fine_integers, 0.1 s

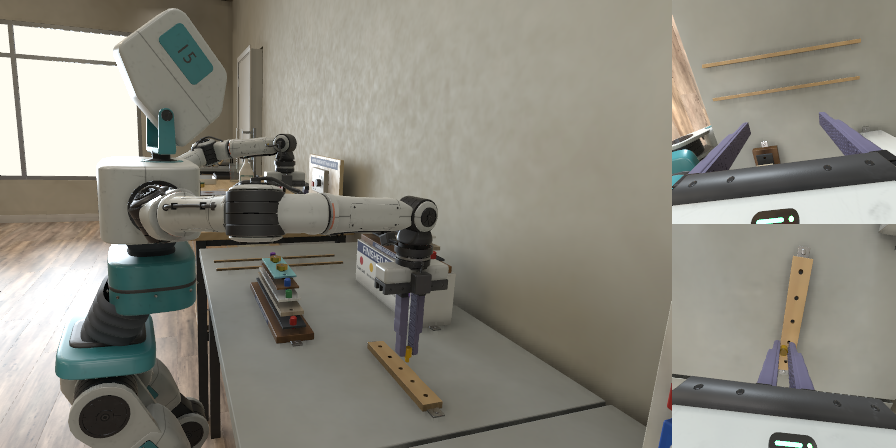R 466 -506 82, 0 -1 -100, 100 -9 0, 15. L 469 269 179, 0 0 -100, 100 -9 0, 128. Base. Camera -3 -1174 477, 41 89 -20, 91 -41 4
46559,-50551,8164,23166,21094,-75,1462,46942,26862,17877,23186,21165,41,12800,0,0,0

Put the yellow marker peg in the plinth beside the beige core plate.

45750,-45525,9364,23220,21145,-59,0,46940,26869,17877,23184,21161,45,12800,3,14,1
